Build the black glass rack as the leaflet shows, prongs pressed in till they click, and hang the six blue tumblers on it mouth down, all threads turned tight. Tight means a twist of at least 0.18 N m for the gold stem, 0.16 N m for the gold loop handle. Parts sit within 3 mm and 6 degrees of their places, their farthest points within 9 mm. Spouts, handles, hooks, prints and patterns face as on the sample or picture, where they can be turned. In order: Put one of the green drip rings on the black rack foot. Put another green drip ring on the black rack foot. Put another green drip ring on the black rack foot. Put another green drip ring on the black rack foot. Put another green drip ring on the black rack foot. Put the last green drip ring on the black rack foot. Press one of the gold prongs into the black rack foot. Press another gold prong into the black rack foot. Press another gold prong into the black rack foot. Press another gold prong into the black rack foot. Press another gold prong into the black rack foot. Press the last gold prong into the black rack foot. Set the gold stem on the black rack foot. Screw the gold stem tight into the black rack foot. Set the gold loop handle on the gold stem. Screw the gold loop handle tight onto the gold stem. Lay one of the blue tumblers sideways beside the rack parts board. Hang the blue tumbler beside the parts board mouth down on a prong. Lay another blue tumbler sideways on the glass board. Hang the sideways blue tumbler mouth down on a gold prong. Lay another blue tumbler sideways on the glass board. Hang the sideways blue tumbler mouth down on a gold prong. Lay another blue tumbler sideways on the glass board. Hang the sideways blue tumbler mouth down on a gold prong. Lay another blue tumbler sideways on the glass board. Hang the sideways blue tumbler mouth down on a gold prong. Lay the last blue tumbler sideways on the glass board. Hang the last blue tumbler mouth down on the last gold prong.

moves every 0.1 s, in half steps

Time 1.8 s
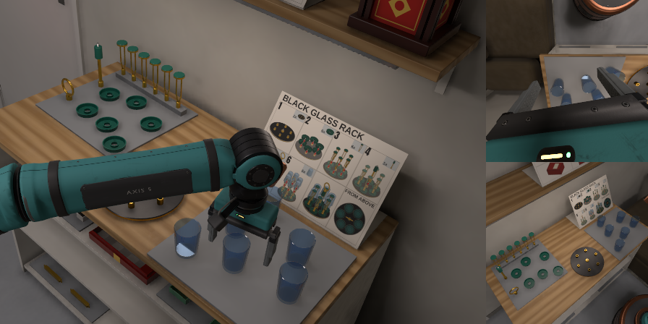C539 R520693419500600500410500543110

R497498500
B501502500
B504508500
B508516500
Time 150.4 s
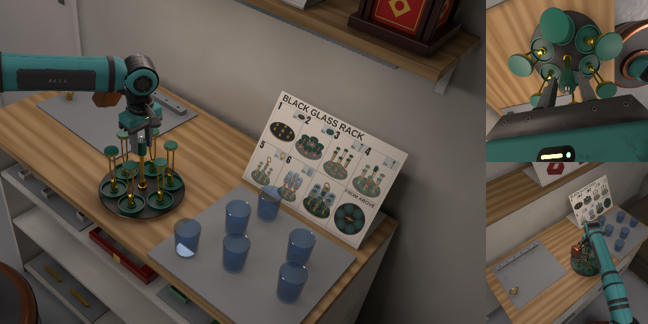C539 R455725532500600500441500419038

R497496500500400500500
R496498498500444500500
hold
R497498500
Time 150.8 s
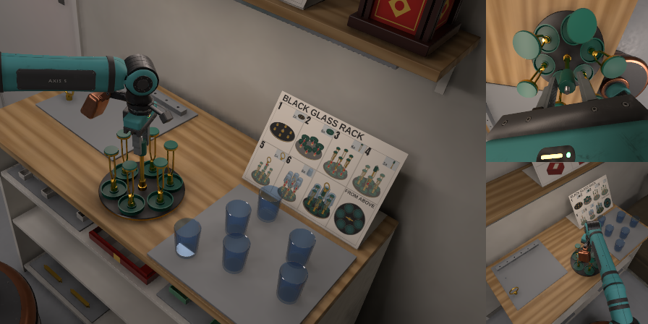C539 R454725532500600500472500404038

hold
hold
R497496500500500500462
hold
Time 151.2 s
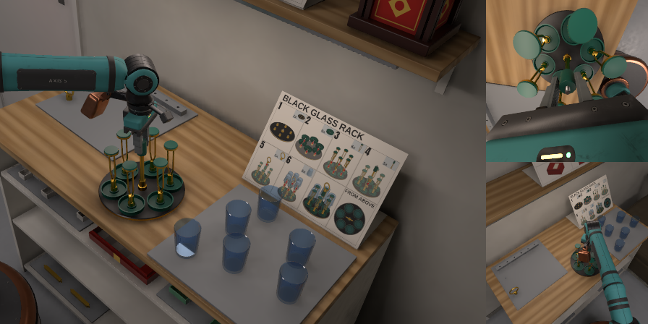C539 R454725532500600500471500404027

hold
hold
R497496500500522500500
R497496500500562500500
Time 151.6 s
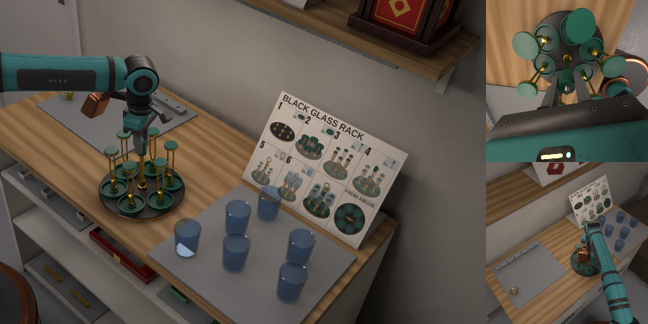C539 R454725532500600500467500406027

R497496500500600500500
R497498500500622500500
R497498500500628500500
R497498500500630500500
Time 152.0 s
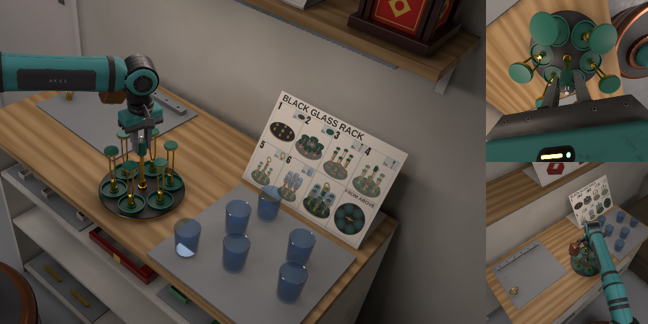C539 R455725532500600500416500446027

R497498500500630500500
R497498500500630500500
R497498500500630500500
R497498500500630500500
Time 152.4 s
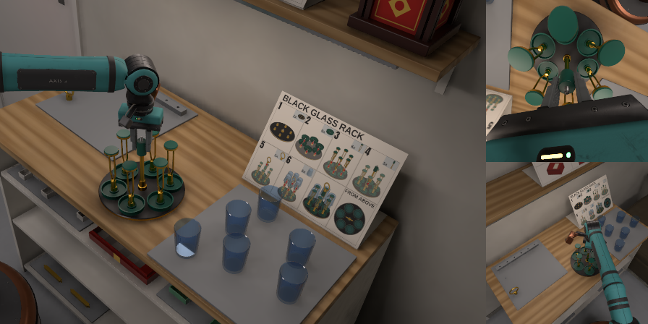C539 R455725532500600500401500516027

R497498500500632500500
R497498500500632500500
R497498500500630500500
R496498501500630500500
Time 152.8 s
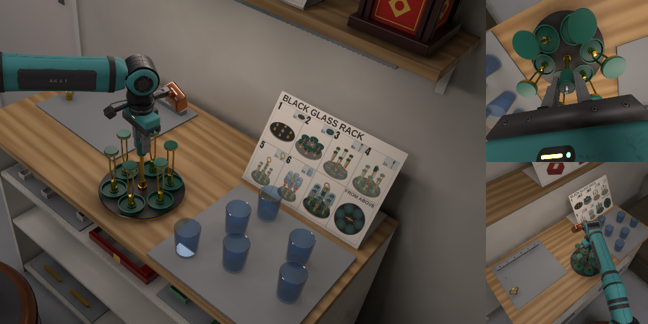C539 R455725532500600500438500578027

R496498501500630500500
R496498501500632500500
R496498501500612500500
R496498501500574500500
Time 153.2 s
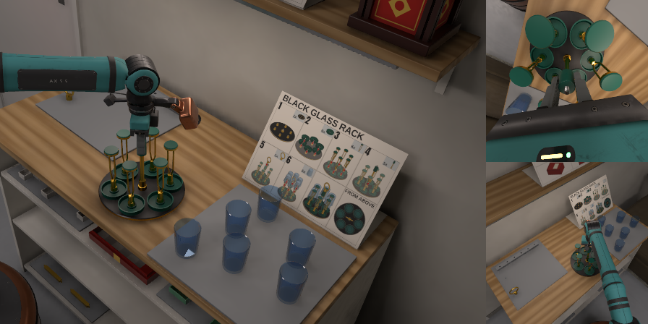C539 R455725532500600500500500600028

hold
hold
hold
hold
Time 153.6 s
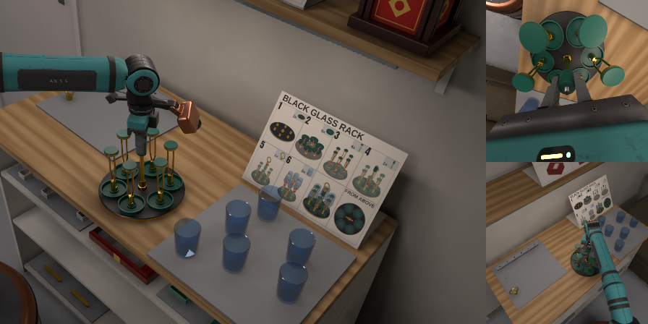C539 R455725532500600500509500600027

R497498500500534500500
R497498500500566500500
R497498500500594500500
R497498500500604500500
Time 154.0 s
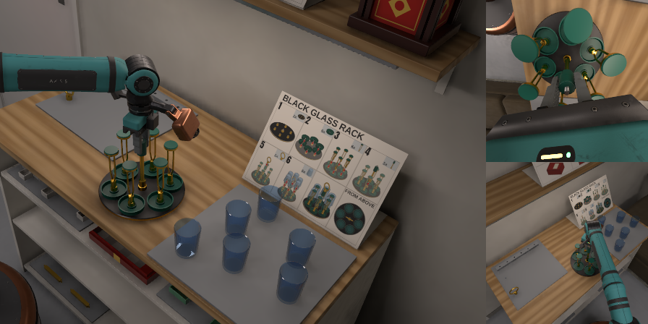C539 R455725532500600500542500591028

R497498500500606500500
R497498500499600498500
R497498500499574498500
R497498500500542500500
